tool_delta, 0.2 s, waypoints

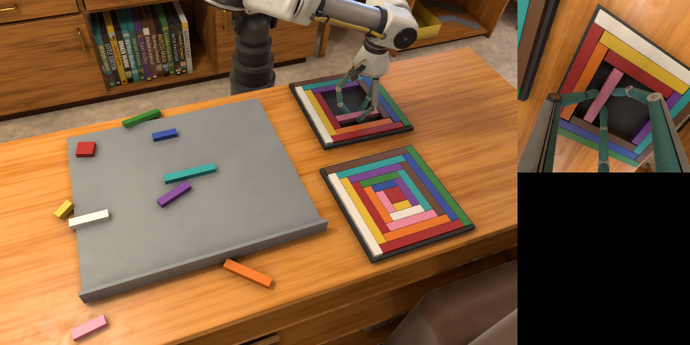R 285 755 816, 0 100 -1, -31 0 95, 28, tips 0 -17 201, 19 11 199, -20 11 199. Base. Camera 776, 3 78 63, 100 -4 0

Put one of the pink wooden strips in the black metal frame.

R500500501500500500485t500509497i499493499m500494499 B500500500
